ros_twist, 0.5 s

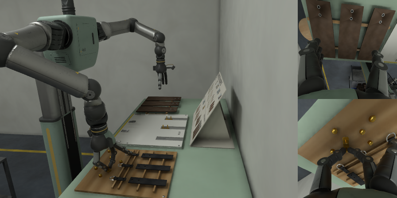R 367 -432 24, 6 8 -99, 52 85 10, 2, tips 0 -12 145, 23 102 129, 0 7 147, -23 99 133. L 444 398 146, -1 0 -100, 1 -100 0, 126, tips 0 76 145, 23 -74 147, 0 -74 147, -23 -74 147. Base. Camera 718 -1165 505, -22 94 -28, 98 21 -6

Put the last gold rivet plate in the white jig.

right_twist: {linear: {x: 0.003, y: 0.004, z: 0.033}, angular: {x: 0.00, y: 0.00, z: 0.00}}
right_gripper: {position: 0.000}
right_thumb: {thumb_x: 0.000, thumb_y: 0.015, thumb_z: -0.005}
right_index: {index_x: 0.000, index_y: -0.025, index_z: 0.019}
right_middle: {middle_x: 0.000, middle_y: -0.019, middle_z: -0.008}
right_ring: {ring_x: 0.000, ring_y: -0.025, ring_z: 0.019}
left_twist: {linear: {x: 0.000, y: 0.000, z: 0.000}, angular: {x: 0.00, y: 0.00, z: 0.00}}
left_gripper: {position: 0.126}
left_thumb: {thumb_x: 0.000, thumb_y: 0.000, thumb_z: 0.000}
left_index: {index_x: 0.000, index_y: 0.000, index_z: 0.000}
left_middle: {middle_x: 0.000, middle_y: 0.000, middle_z: 0.000}
left_ring: {ring_x: 0.000, ring_y: 0.000, ring_z: 0.000}
cmd_vel: {linear: {x: 0.000, y: 0.000}, angular: {z: 0.000}}
